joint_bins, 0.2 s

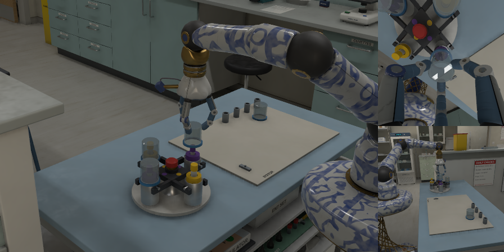R joints -74 52 -77 88 51 81 65, 492 244 187, 0 0 -100, 32 -95 0, 40, tips 0 -28 145, 24 14 145, -25 15 145. Torso joints 528. Base. Camera -310 1124 764, 61 -66 -44, -72 -69 3

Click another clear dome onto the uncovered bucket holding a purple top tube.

130 129 130 129 129 126 126 46 128 128 128 128 128 128 128 128 128 128 128 128 128
